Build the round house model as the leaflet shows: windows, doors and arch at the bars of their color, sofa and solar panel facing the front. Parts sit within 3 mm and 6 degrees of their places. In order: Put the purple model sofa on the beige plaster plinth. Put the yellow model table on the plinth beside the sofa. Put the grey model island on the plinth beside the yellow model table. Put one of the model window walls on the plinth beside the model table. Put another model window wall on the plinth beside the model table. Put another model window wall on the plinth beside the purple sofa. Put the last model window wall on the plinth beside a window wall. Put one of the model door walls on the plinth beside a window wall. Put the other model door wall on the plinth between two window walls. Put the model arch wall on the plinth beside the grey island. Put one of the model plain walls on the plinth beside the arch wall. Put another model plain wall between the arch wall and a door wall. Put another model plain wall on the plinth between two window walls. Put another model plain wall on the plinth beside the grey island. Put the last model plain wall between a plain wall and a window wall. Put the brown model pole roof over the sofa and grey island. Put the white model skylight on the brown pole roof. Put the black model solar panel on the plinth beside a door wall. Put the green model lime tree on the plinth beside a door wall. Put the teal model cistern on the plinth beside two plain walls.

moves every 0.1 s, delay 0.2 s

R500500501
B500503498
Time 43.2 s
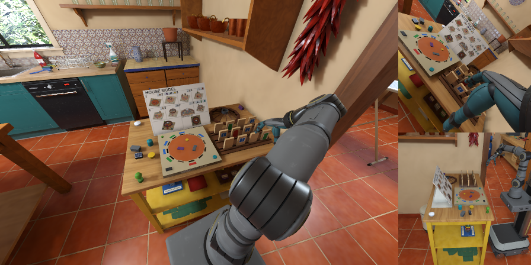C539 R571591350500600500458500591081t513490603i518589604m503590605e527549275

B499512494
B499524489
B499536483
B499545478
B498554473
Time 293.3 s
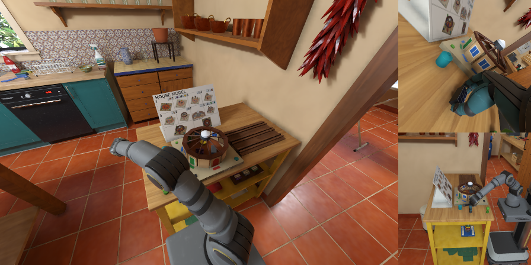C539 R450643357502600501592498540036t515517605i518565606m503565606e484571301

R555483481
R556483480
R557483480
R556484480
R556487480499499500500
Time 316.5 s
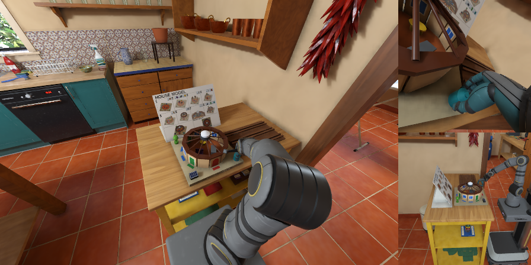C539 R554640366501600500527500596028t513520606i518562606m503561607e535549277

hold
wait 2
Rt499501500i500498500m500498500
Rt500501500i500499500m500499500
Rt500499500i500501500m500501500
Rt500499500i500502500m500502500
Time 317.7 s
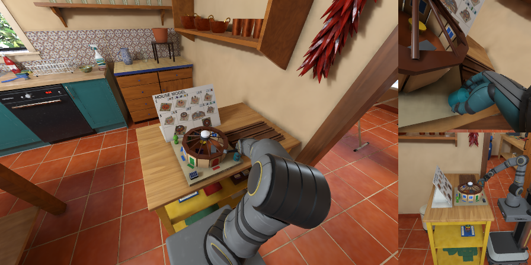C539 R554640366501600500527500596035t512517606i518565606m503564607e535549277

Ri500508499m500508499
Rt500496500i500502500m500502500
Rt500499500i500498500
hold
hold
R499496501
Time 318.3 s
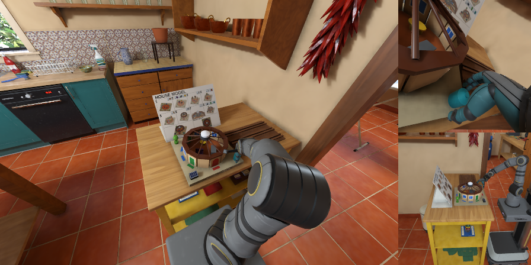C539 R554640366501600500527500596059t513504604i518575605m503575605e535549277

R499488501
R500479500
R500472500
R500462500
R499451501
R497443502e516507477
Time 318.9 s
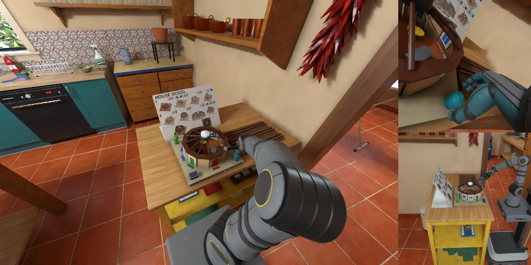C539 R554632366501600500527500596059t513504604i518575605m503575605e538550271

R495439502
R493445503500500501500
R493457503
R493473503
hold
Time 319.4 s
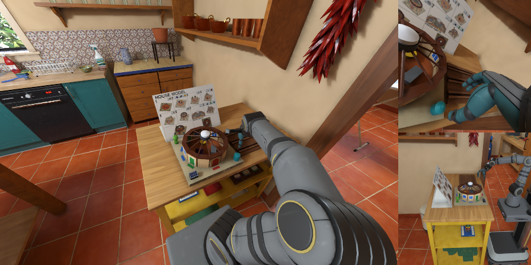C539 R552607367501600500527500596059t513504604i518575605m503575605e543552263

hold
R500500501
hold
hold
hold
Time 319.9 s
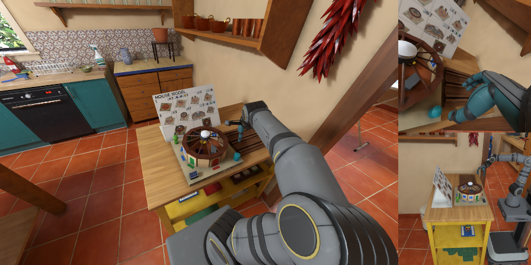C539 R551602367500600500527500596059t513504604i518575605m503575605e543552263

hold
hold
hold
hold
hold
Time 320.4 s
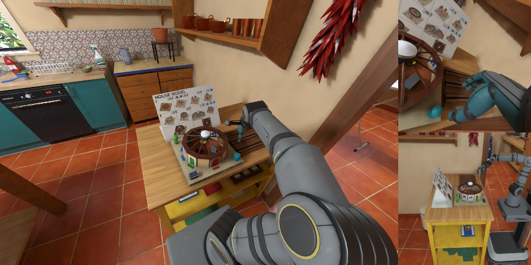C539 R551602367500600500527500596059t513504604i518575605m503575605e543552263

done
